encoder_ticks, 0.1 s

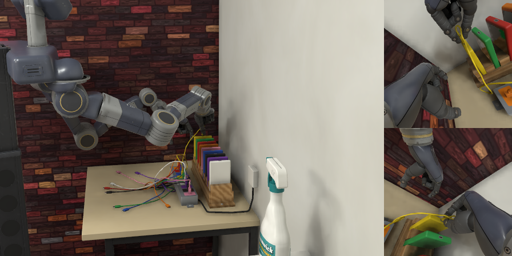R joints 8 70 -63 51 78 -50 -36, 663 59 179, 21 15 -97, 43 87 23, 0, tips 11 43 124, 16 57 127, 6 45 63, -10 43 56, -22 42 51. L joints 15 34 -23 85 13 -72 1, 617 170 122, 12 0 -99, -98 16 -12, 50, tips 15 -2 124, 15 -91 125, 6 -44 74, -10 -40 66, -21 -39 60. Torso joints 604. Base. Camera -228 -1751 739, 41 88 -26, 91 -42 -1
2140,2840,1333,2629,2934,1483,1637,0,11,43,124,16,57,127,6,45,63,-10,43,56,-22,42,51,2220,2438,1784,3010,2192,1228,2058,50,15,-2,124,15,-91,125,6,-44,74,-10,-40,66,-21,-39,60,604,0,0,2048

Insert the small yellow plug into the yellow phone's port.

2102,2859,1351,2544,2985,1433,1554,0,18,68,112,21,26,112,6,45,63,-10,43,56,-22,42,51,2220,2440,1784,3007,2193,1228,2058,50,16,-3,124,15,-91,125,7,-44,74,-10,-40,66,-21,-39,60,604,0,0,2048
